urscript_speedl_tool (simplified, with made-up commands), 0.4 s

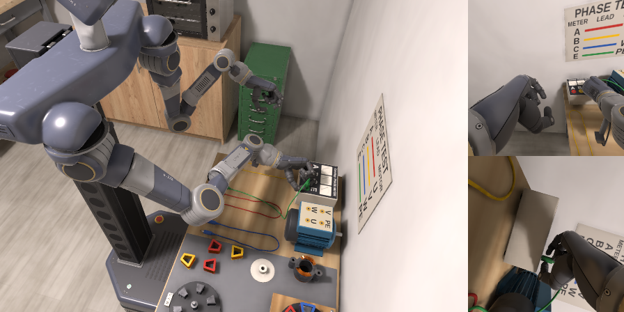R 261 837 620, 49 43 -76, 85 -5 52, 7, tips 17 31 106, 18 64 108, 6 43 73, -10 41 62, -22 40 57. L 139 712 862, 26 84 -47, -97 23 -12, 9, tips 18 -30 107, 18 -65 108, 7 -43 74, -10 -40 66, -22 -39 60. Base. Camera 1743, 1 74 67, 100 -1 0

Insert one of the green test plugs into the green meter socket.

right: speedl(in_tool([-0.022, -0.002, -0.010, 0.03, 0.04, -0.11]), a=5)
right: rq_move(235)
right: set_thumb([0.000, 0.000, 0.000])
right: set_index([0.000, 0.000, 0.000])
right: set_middle([0.000, 0.000, 0.000])
right: set_ring([0.000, 0.000, 0.004])
right: set_little([0.002, -0.001, 0.004])
left: speedl(in_tool([0.000, 0.000, 0.000, 0.00, 0.00, 0.00]), a=5)
left: rq_move(230)
left: set_thumb([0.000, 0.000, 0.000])
left: set_index([0.000, 0.000, 0.000])
left: set_middle([0.000, 0.000, 0.000])
left: set_ring([0.000, 0.000, 0.000])
left: set_little([0.000, 0.000, 0.000])
set_base([0.000, 0.000, 0.000])
